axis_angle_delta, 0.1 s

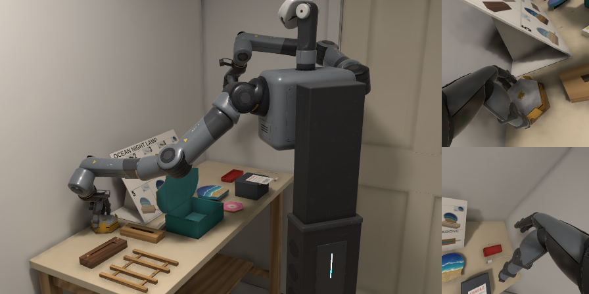R 531 100 432, 0 0 -100, 100 0 0, 96, tips 17 -13 122, 29 106 123, 6 107 125, -13 40 67. L 324 689 38, 4 2 -100, -93 37 -3, 83, tips 17 4 123, 28 -96 124, 6 -94 125, -14 -43 56. Base. Camera -1236 675 762, 92 -27 -29, -29 -96 -2

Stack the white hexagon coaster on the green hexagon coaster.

right position: 0.0 0.0 0.0; thumb: 0.0 0.0 0.0; ring: 0.0 -0.1 0.1
left position: 0.0 -0.1 0.1; gripper: 6.9; thumb: 0.1 -0.4 0.1; index: 0.0 0.4 0.1; middle: -0.1 0.0 0.0; ring: 0.0 0.0 0.0
base: 0.0 0.0 0.0
